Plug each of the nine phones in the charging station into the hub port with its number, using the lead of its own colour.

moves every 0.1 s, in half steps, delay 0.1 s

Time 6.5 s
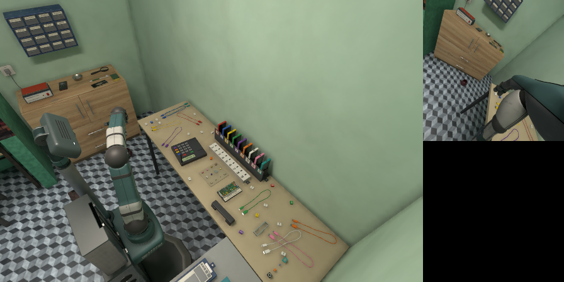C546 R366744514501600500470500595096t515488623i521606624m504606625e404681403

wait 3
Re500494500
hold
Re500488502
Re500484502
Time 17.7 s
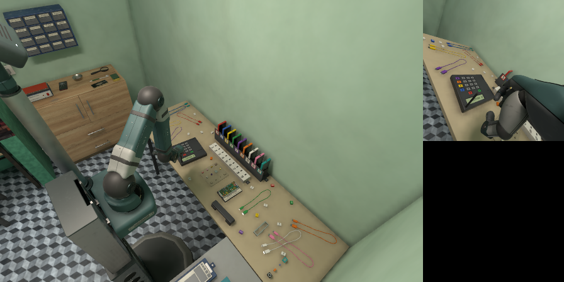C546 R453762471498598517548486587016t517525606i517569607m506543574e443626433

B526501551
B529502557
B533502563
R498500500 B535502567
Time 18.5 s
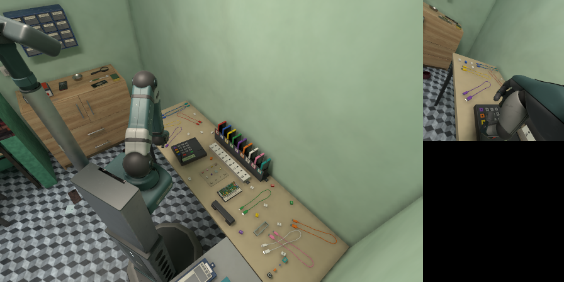C546 R426762501491598515513486598016t517525606i517569607m506543574e430626463

B541503580
R500500500500500500500 B542504581
B542504581
B540503578
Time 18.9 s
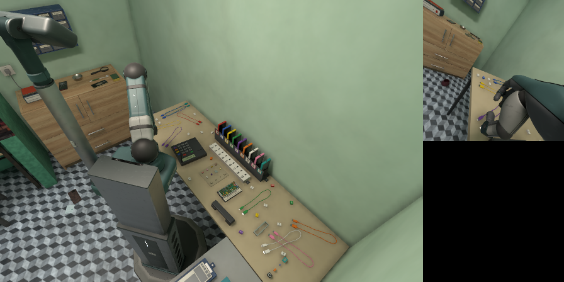C546 R402762516488598513488486598016t517525606i517569607m506543574e416626479

B539503574
B538503573
B536503569
B533503563
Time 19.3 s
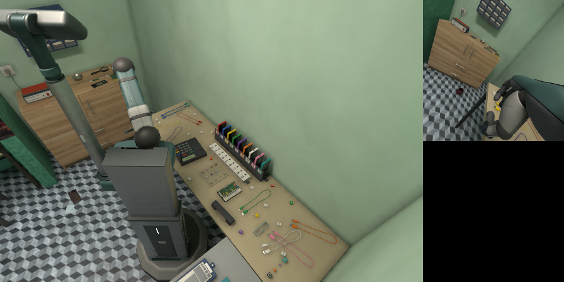C546 R377762523485598509465486593016t517525606i517569607m506543574e399626491

B530502557
B526502550
B523502544
B520502538
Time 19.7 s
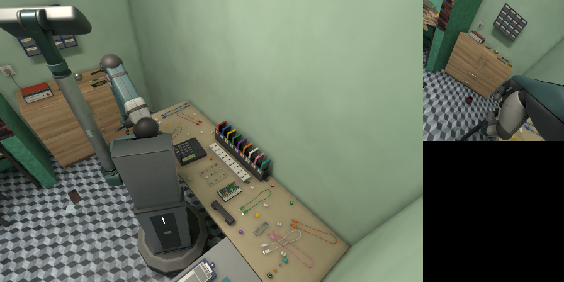C546 R356762525484598507449486585016t517525606i517569607m506543574e384626498

B516501530
R502500500 B511501522
B507501515
hold
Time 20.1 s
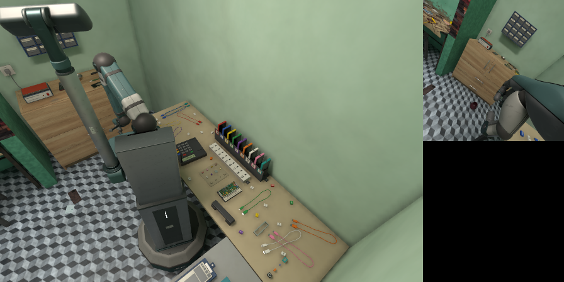C546 R346762525483598505441486580016t517525606i517569607m506543574e376626500

B501501499
B503501491
B506501481
B509501470
